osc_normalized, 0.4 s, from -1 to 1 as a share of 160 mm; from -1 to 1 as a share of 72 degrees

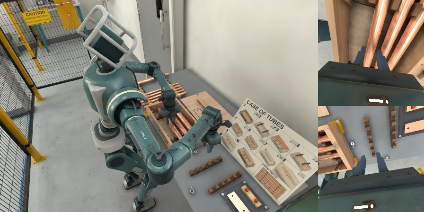R 326 -427 184, -1 0 -100, 1 -100 0, 31. L 306 -93 63, 0 0 -100, 100 0 0, 32. Base. Camera -55 -860 941, 27 70 -66, 90 -42 -8

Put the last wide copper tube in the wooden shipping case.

[0.000, 0.000, 0.000, 0.000, 0.000, 0.000, 0.44, 0.019, 0.203, 0.469, -0.002, -0.002, 0.072, 0.41, 0.000, 0.000, 0.000]
